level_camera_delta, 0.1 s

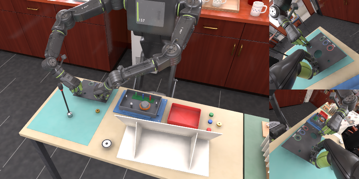R -355 937 965, 2 100 6, 95 0 -32, 7, tips 15 37 124, 24 59 125, 6 59 126, -10 42 56, -22 42 51. L -193 937 911, 3 100 6, 95 -1 -32, 7, tips 15 -36 124, 24 -58 126, 7 -57 125, -10 -42 56, -22 -42 51. Base. Camera 1789, -1 69 72, 100 2 0

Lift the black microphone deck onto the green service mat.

R499521500500500501493t502522491i498489496m499489495r500500500l500500500 L498522500500500500493t502478491i498511495m498511494r500500501l500500500 B500500500
